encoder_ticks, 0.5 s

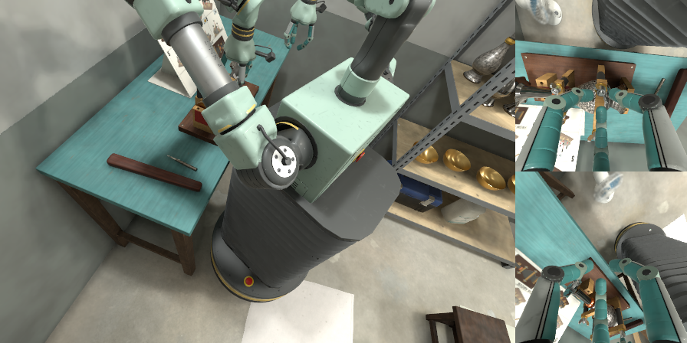R joints 110 66 -88 119 -120 131 48, 385 -338 1030, 0 0 -100, -76 65 0, 28, tips 0 -22 147, 19 11 147, -19 11 147. L joints 127 8 -110 112 -81 79 -142, 366 -22 1008, 0 0 -100, -86 50 0, 25, tips 0 22 146, 17 -11 146, -17 -10 146. Torso joints 306. Base. Camera -83 478 1522, 27 -50 -83, -71 -68 18
3302,2801,1052,3402,677,3540,2590,28,0,-22,147,19,11,147,-19,11,147,3491,2142,801,3323,1126,2944,434,25,0,22,146,17,-11,146,-17,-10,146,306,0,0,2048

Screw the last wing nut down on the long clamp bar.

3302,2801,1052,3402,678,3539,2591,28,0,-21,146,18,10,146,-19,11,147,3534,2126,754,3327,1183,2882,1248,28,0,22,146,18,-11,146,-19,-11,146,306,0,0,2048
